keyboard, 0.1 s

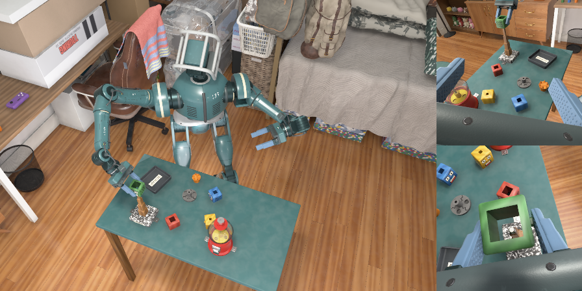R -352 1312 887, 63 74 -25, -37 0 -93, 56. L 172 1165 1038, -93 29 -21, -9 36 93, 110. Base. Camera 1553, 0 76 66, 100 0 0

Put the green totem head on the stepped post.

R> f15 x11
